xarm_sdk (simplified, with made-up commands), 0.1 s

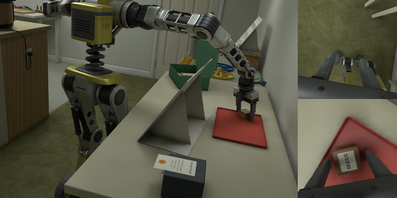R 242 -691 31, 21 -12 -97, -47 -88 0, 75. L 325 252 161, 11 -14 -98, 1 -99 14, 50. Base. Camera -1112 -975 542, 80 48 -36, 54 -83 10
right.set_servo_cartesian([242.2, -691.2, 31.1, 179.7, -14.1, -28.1])
right.set_gripper_position(580)
left.set_servo_cartesian([325.1, 252.0, 161.1, 171.8, -6.1, 1.2])
left.set_gripper_position(390)
base.move(0.0, 0.0, 0.0)

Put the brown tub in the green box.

right.set_servo_cartesian([242.2, -691.2, 31.3, 179.7, -14.1, -28.1])
right.set_gripper_position(341)
left.set_servo_cartesian([325.3, 251.7, 161.1, 171.8, -6.0, 1.2])
